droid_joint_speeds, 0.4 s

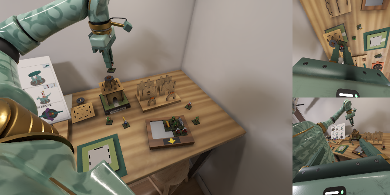R joints 36 50 -14 122 -66 80 -67, 352 -135 1198, -18 98 -7, 98 17 -12, 110. L joints 107 85 -81 109 -137 135 -82, 385 469 1119, 4 4 -100, -82 -56 -6, 14. Torso joints 343. Base. Head 41 44. Camera 126 54 1383, 54 47 -69, 66 -76 0

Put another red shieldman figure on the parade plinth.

[0.00, 0.00, 0.00, 0.00, 0.00, 0.00, 0.00, 0.00, 0.11, -0.18, -0.10, 0.20, 0.09, 0.08, 1.66, 0.89, 0.000, 0.000, 0.000, 0.000, 0.00, 0.00]
